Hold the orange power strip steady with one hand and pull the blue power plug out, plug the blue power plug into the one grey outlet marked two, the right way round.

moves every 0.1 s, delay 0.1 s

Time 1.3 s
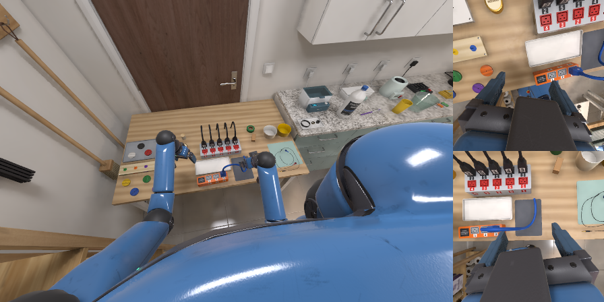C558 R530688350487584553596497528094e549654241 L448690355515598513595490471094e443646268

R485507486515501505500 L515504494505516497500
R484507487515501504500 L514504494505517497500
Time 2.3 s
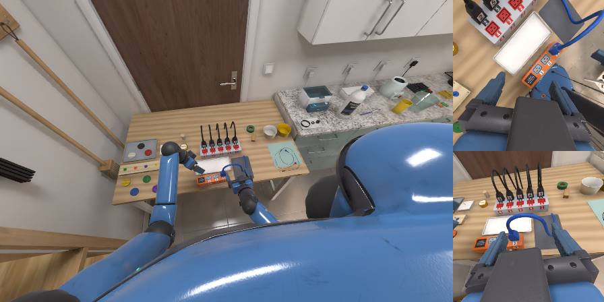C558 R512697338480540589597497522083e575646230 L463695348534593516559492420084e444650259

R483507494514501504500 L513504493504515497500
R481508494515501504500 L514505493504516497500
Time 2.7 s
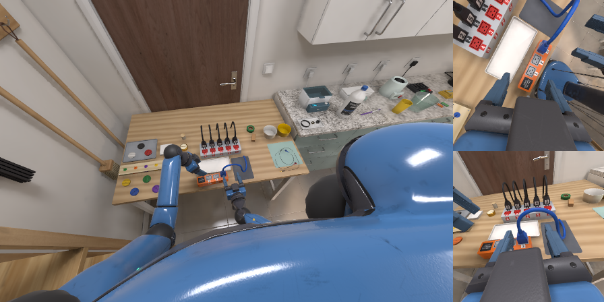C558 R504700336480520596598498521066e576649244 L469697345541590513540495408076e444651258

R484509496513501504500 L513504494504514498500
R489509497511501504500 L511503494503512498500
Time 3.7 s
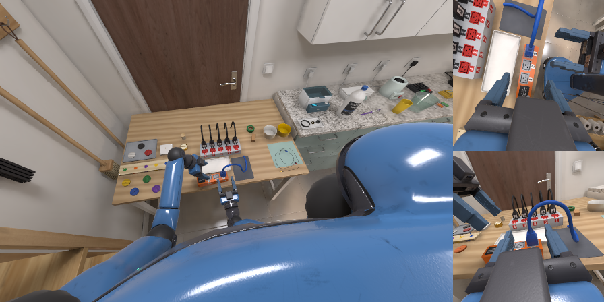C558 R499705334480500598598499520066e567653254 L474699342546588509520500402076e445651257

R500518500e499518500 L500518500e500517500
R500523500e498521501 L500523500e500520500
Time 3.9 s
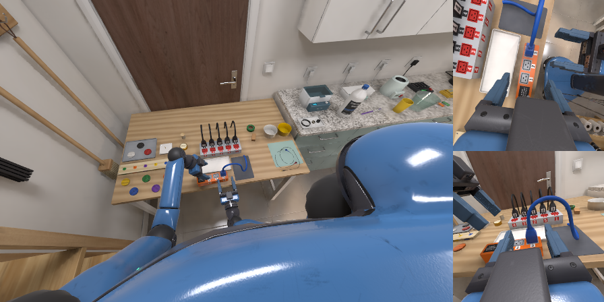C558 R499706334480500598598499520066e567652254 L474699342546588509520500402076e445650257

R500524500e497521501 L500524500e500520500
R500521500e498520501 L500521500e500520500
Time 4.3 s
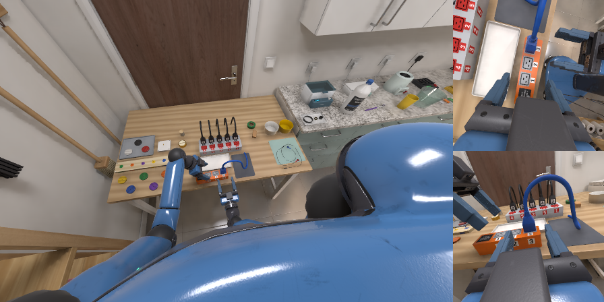C558 R499706334480500598598499520066e566653254 L474700342546588509520500402076e445650257

hold
hold
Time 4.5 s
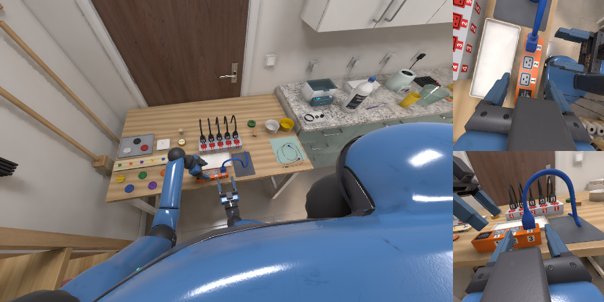C558 R499704334480500598598499520066e567653253 L474698342546588509520500402076e445651257

hold
hold
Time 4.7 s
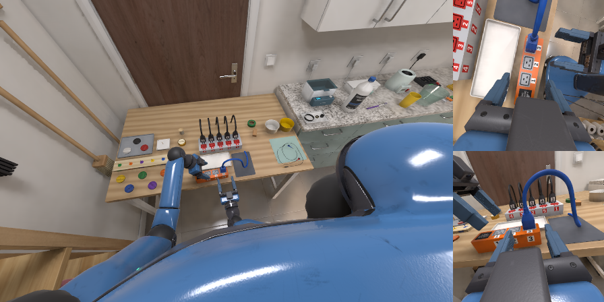C558 R499705334480500598598499520066e567653253 L474698342546588509520500402076e445651257

R499500501500500501486 L500502500500500500488
R498500507 L503506500
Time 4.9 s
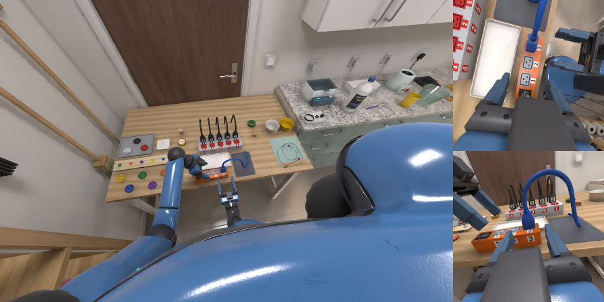C558 R499705334480500598598500520066e567653253 L474699342546588509520500402076e445651257

R497499513 L507512501
R496499519 L510517502
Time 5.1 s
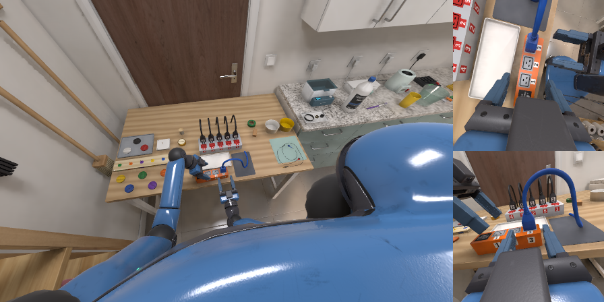C558 R498705337480500598598500520052e565654253 L476701343546588509520500402076e446651257

R495499522 L511520502
R495499524 L511521502
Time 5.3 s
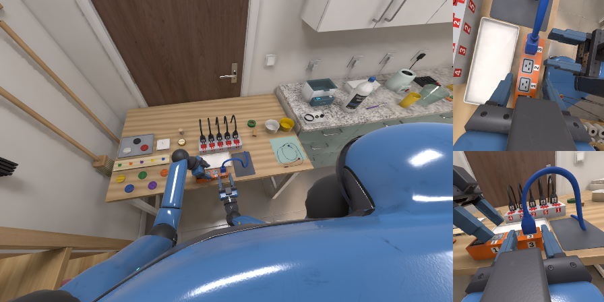C558 R497704344480500598598500520052e562654253 L479707343546588509520500402064e446650258

R496500523 L510520502
R496500518 L508516502
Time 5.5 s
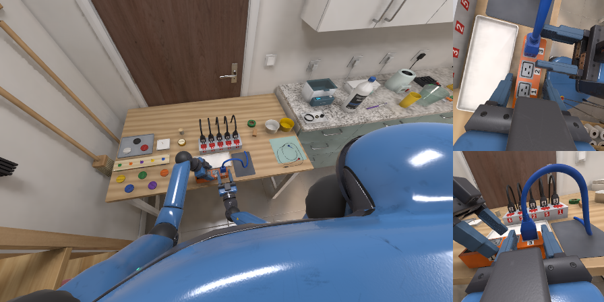C558 R496704348480500598598500520052e558655253 L480710343546588509520500402064e447650259

R497500513 L506511501
R499500507 L504505500
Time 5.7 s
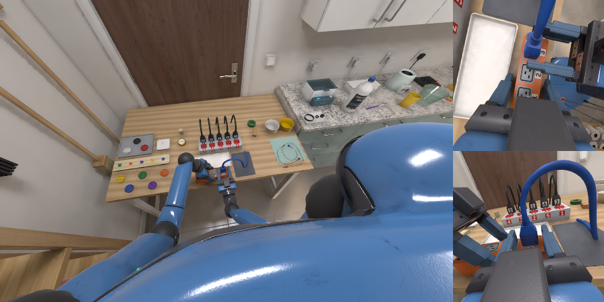C558 R496705351480500598598500520052e556655254 L482713344546588509520500402064e448650259

hold
L500500500
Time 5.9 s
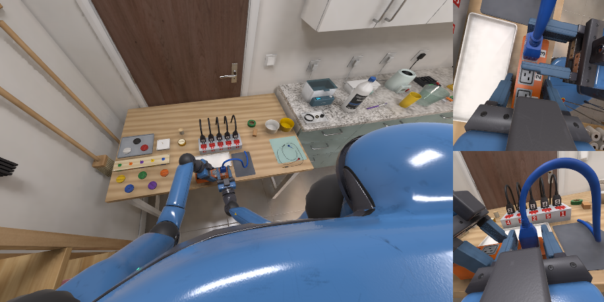C558 R496704351480500598598500520052e556655254 L482713344546588509520500402064e448650259

R500499499500500500460 L500500500500500500460
R500499500500500499460 L500500500500500500460
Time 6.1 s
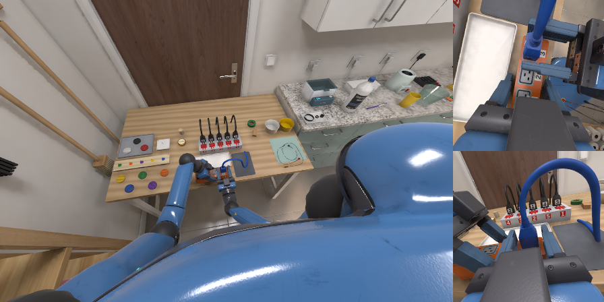C558 R496704351480500598598500520052e556655254 L482714344546588509520500402064e448650260

R500500500500500499460 L500500500500500500460
hold
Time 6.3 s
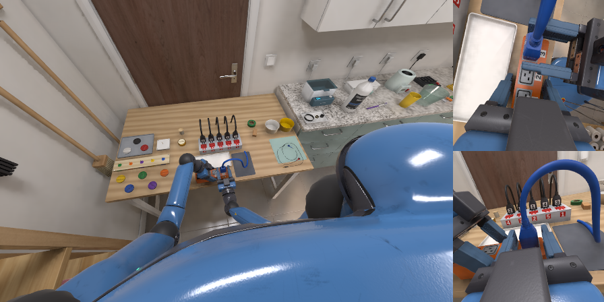C558 R496704351480500598598499520051e556655254 L482714344546588509520500402064e448650260

hold
R500500500500500500464
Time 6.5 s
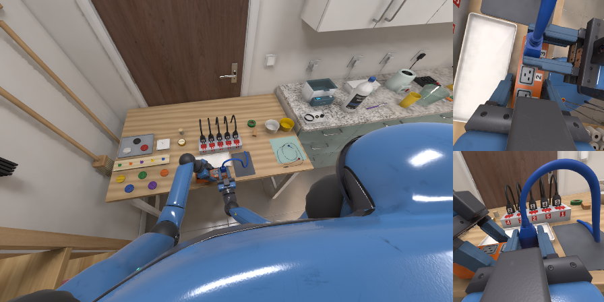C558 R496704351480500598598499520033e556655254 L482714344546588509520500402064e448650260

hold
hold
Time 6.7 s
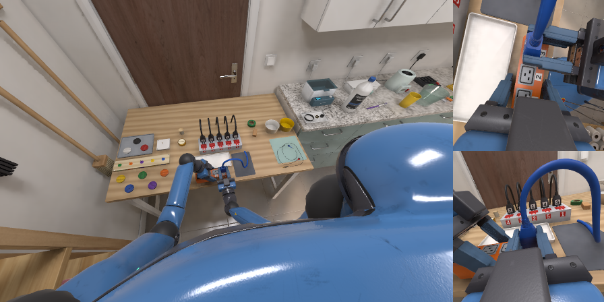C558 R496704351480500598598499520033e556655254 L482714344546588509520500402050e448650260

L500499500500500500460
L500499500500500500490
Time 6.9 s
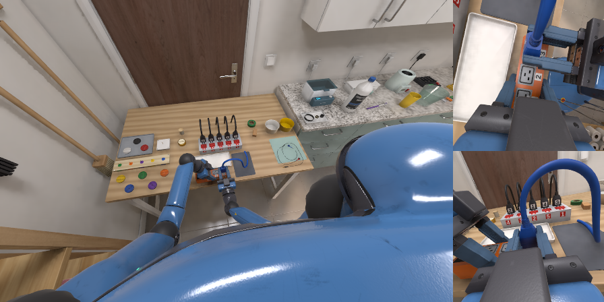C558 R496704351480500598598499520033e556655254 L482714344546588509520500402050e448650260

L500499500500500500490
L500499500500500500490
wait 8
R500499500 L501507500499500503500
L501513501499500505500
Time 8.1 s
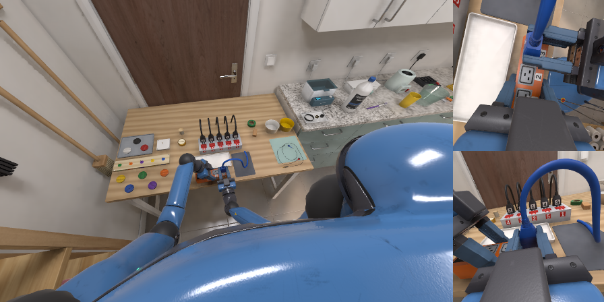C558 R496704351480500598598499520033e556655254 L482714344545589509519500402050e448650260

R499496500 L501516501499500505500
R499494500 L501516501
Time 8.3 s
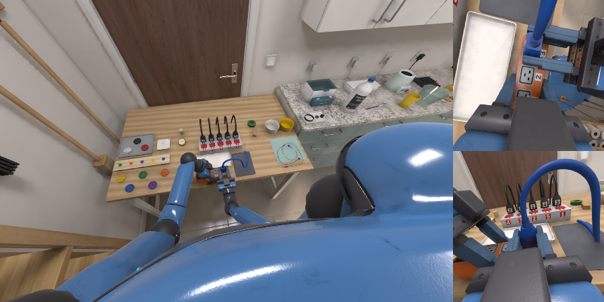C558 R496705352481500598598499519033e556655255 L482714345543590508519500402049e448649262

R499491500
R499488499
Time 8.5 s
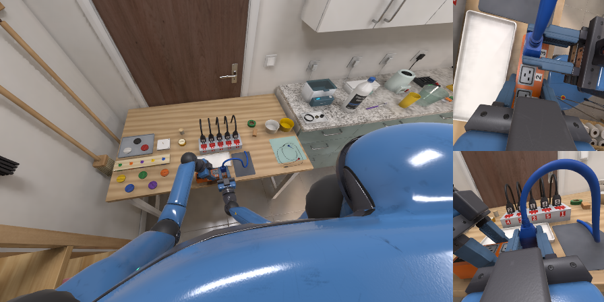C558 R496704352480501598598499520033e556655254 L482714344543590508519500402050e448649261

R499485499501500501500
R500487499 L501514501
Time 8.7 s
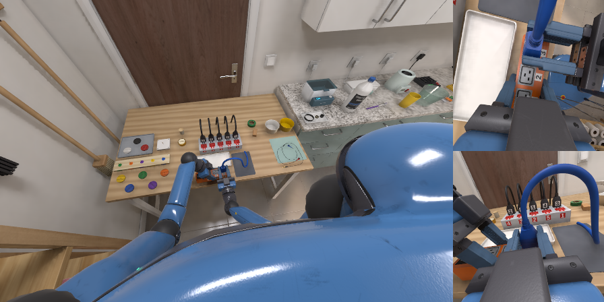C558 R495701352481500598598500519036e558655254 L482714345542590508519500402050e449649263

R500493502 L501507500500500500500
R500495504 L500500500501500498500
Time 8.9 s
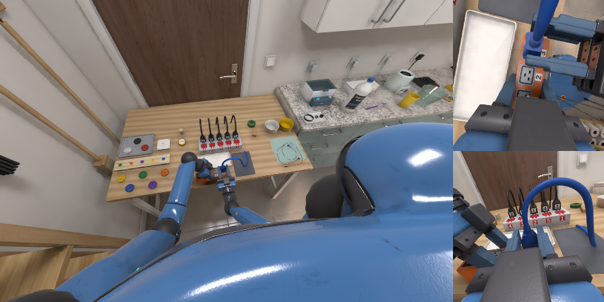C558 R495699351480500598598500520034e559655252 L482714345542590508520500402050e448649262

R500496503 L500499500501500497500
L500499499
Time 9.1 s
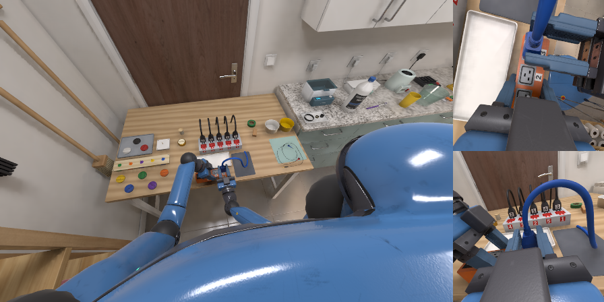C558 R495698350480501598598500520033e560654250 L482713344543590509520500402050e448649259

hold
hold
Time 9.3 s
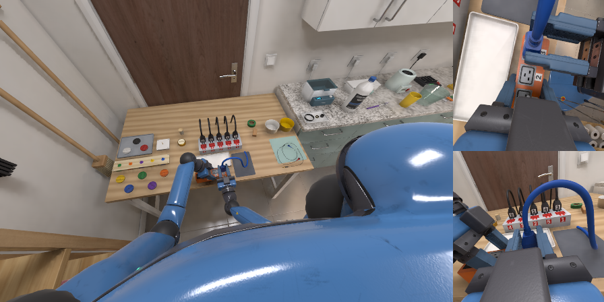C558 R495698351480500598598500520033e560655251 L482713344544589509520500402050e448650260

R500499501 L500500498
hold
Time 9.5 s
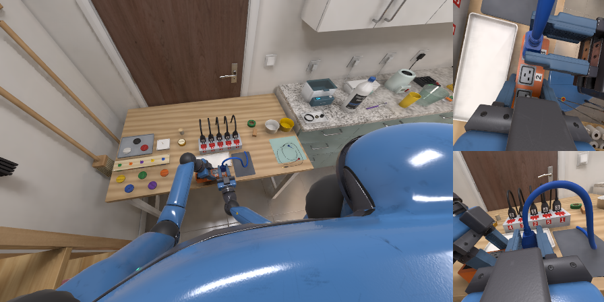C558 R495698351480500598598500520033e560655251 L482713344544589509520500402050e448650260

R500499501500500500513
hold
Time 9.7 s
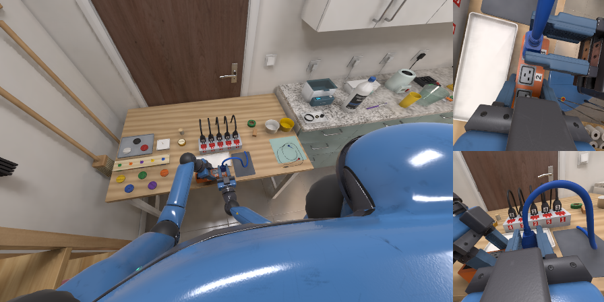C558 R495698351480501598598500520033e560654251 L482713344544589509520500402050e448650260

hold
hold
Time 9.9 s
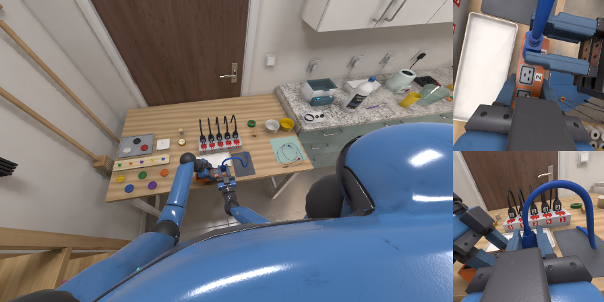C558 R495698351480501598598500520036e560655251 L482713344544589509520500402050e448649260

hold
L499500500
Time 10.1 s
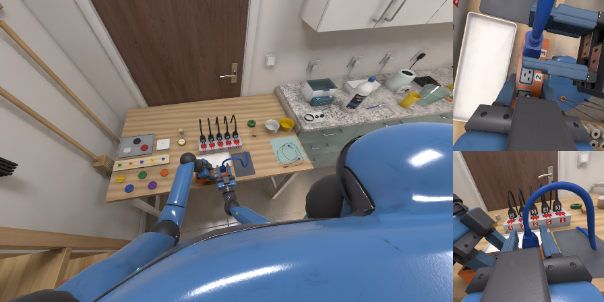C558 R495698351480500598598500520046e560655251 L482714344544589509519500402050e448649260

R500501500
R500505500 L500502500500500500500
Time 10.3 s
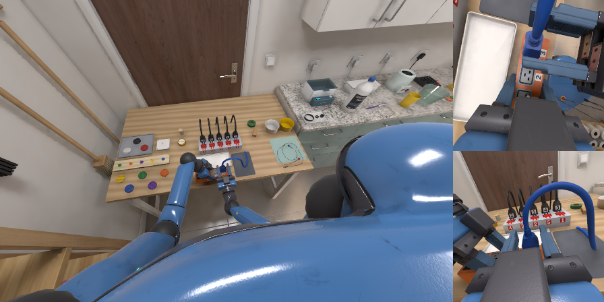C558 R495698351480500598598500520046e559655251 L482714344544590509519500402050e448649260

R500510500 L500504500500500501500
R500515500
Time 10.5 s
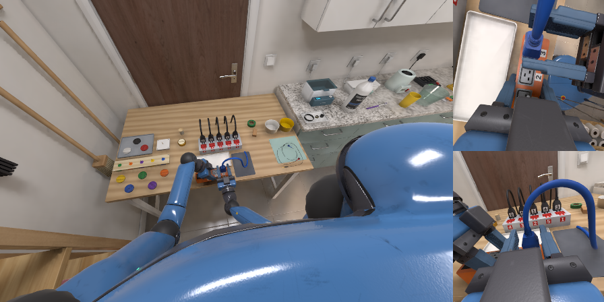C558 R495701351480500598598500520046e558655252 L482714344543590508519500402050e448649261

R500516500
R500510500
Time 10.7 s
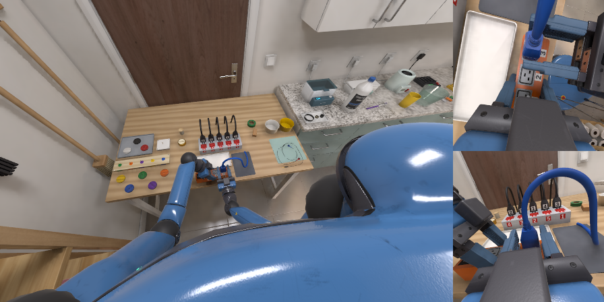C558 R495704351480500598598500520046e557655254 L482714344543590508519500402050e448649261

hold
R499501500500500500500
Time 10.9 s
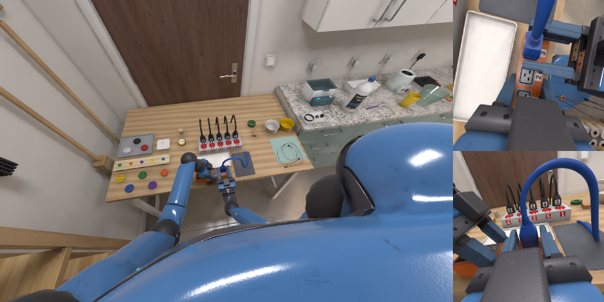C558 R495704351480500598598500520046e556655254 L482714344543590508519500402050e448649261

R499500500500500500460
R500500501500500500460
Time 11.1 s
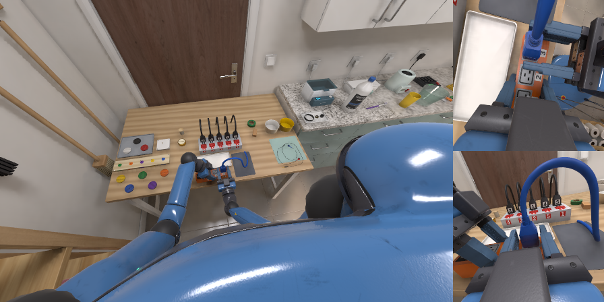C558 R495704351480500598598500520046e556655254 L482714344543590508519500402050e448649261

R500500501500500500460
hold
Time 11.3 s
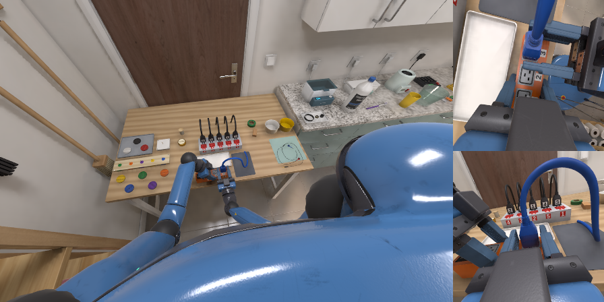C558 R495704351480500598598500520040e556655254 L482714344543590508519500402050e448649261

hold
R499500500500500500466
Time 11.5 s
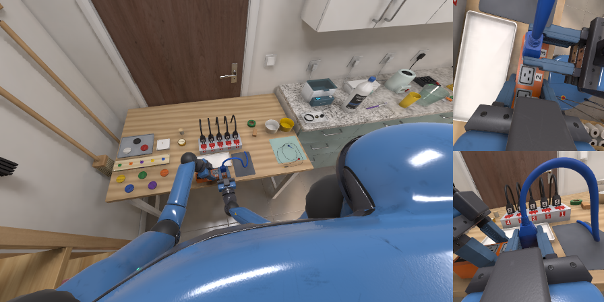C558 R495704351481500598598500519033e556655254 L482714344543590508519500402050e448649261

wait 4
L500508500500500501500
R499499500 L501513500500500502500
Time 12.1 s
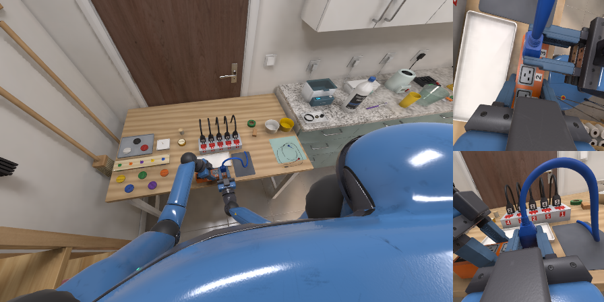C558 R496704351481500598598500519033e556655254 L482714344543590508519500402050e448649261

R499497500 L501515500
R499494500
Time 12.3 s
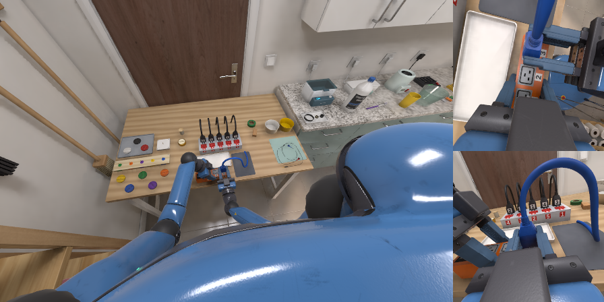C558 R496704352481500598598500519033e556655255 L482714345543590508519500402050e448649262

R499491500 L501516500
R499488500
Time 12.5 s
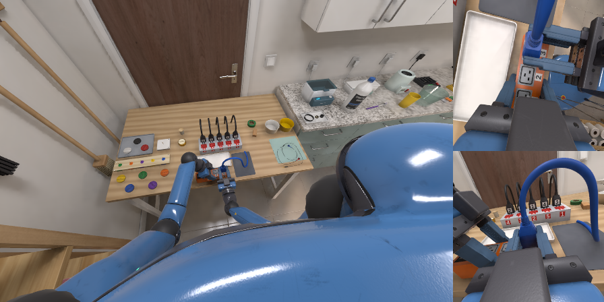C558 R496703352481501598598500519033e557655254 L482714345542590508519500402050e448649262

R499488500
R499492500 L501514500
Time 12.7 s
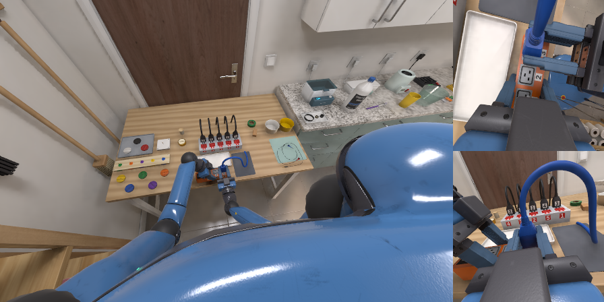C557 R495701352481499598598500519033e557655254 L482714345542590508519500402050e448649263

R499493501 L500507500500500499500
R500493502 L499500499501500498500
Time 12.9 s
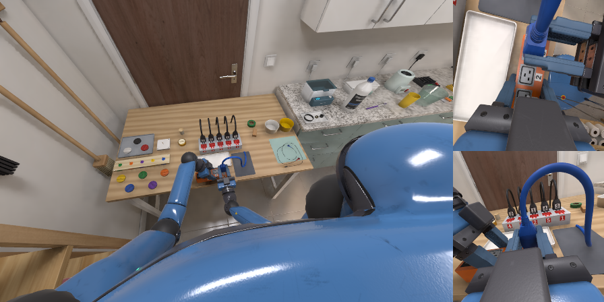C558 R495699352481500598598500519033e559655253 L482714345542590508519500402050e448649262

L499498499501500497500
R500497500
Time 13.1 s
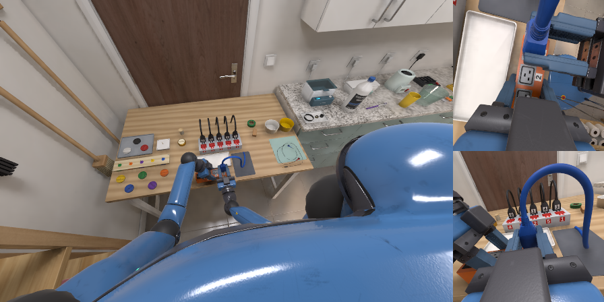C558 R495698351480500598598500520033e559655251 L482714343543590508519500402050e448650259

L500499499
hold
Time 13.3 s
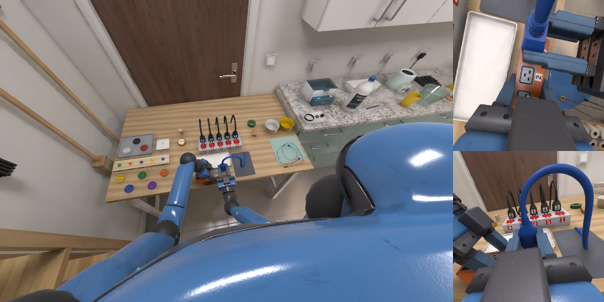C558 R495698351480500598598500520033e560655251 L482713344544589509519500402050e448650260

L500500500
hold
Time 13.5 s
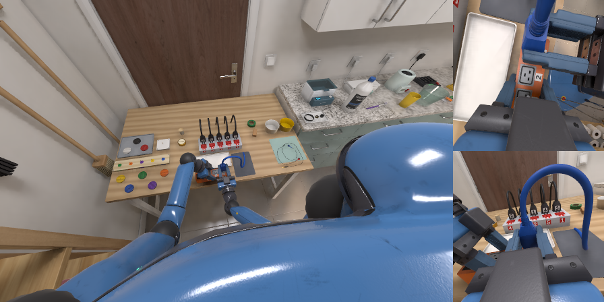C558 R496698351481500598598500519033e560655251 L482713344544589509519501402050e448650260

hold
R499500500 L500500500500500499511
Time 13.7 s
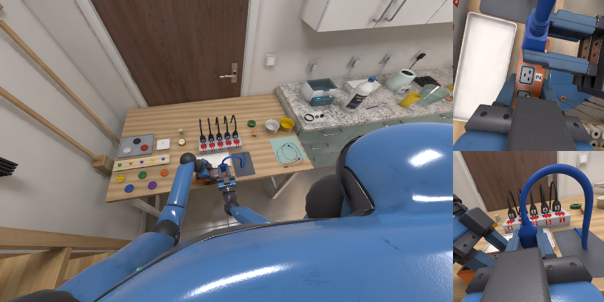C558 R495698351481500598598500519033e559655251 L482714344544590509519500402050e448650260

hold
hold
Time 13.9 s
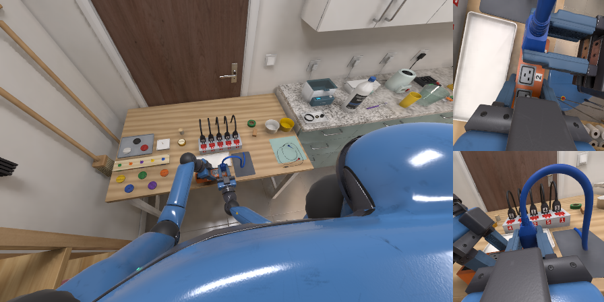C558 R495698351481500598598500519033e559655251 L482714344544589508519500402050e448649260

hold
hold
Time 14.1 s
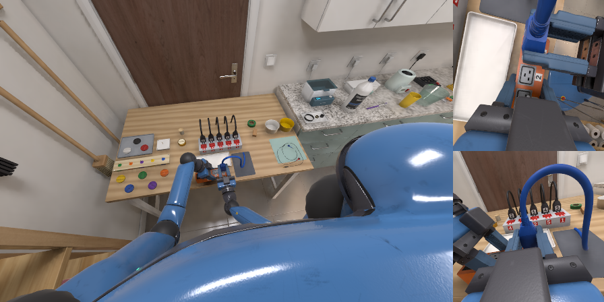C558 R495698351481500598598500519033e559655251 L482714344544589509519500402060e448649260

hold
L497500499500500501500
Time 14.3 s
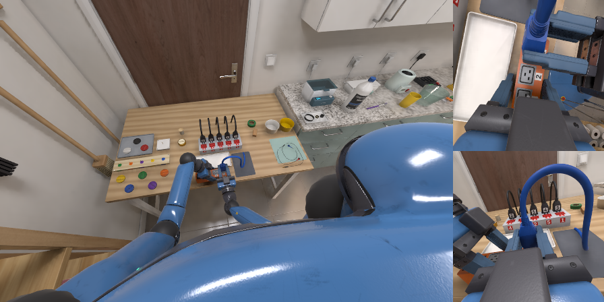C558 R495698351481500598598500519033e559655251 L482714344545589509519500402061e448649260

R499500499 L492500498499499505500
R496500499 L487500497498499509500
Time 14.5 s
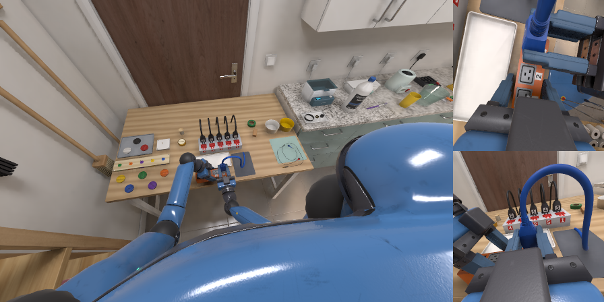C558 R495698351481500598598500519033e559655251 L480714344542591508520500402061e448650260

R494499499 L483501496498500512500
R491500498 L481502496497500514500
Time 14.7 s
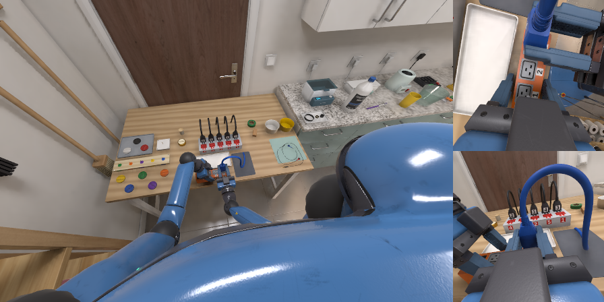C558 R494698351481500598598500519033e559655252 L477714343533594507520500402061e448650260

R489500497 L480502495496500515500
R486500497 L480502496497500515500
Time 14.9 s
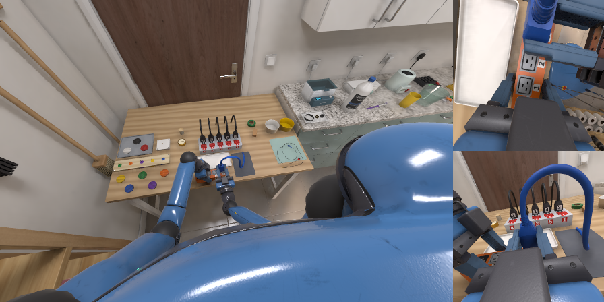C558 R492698350481500598598500519033e558655254 L472714342522597504520500402061e449649260

R484501497 L480502496497501515500
R485502497 L482501496497500514500
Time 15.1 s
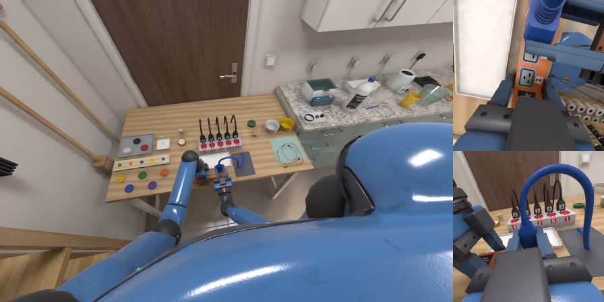C558 R489698350481500598598500519033e556655255 L469715341514599503520500402061e450649261

R488502498 L487500497498500511500
R493502498 L492500498499500506500
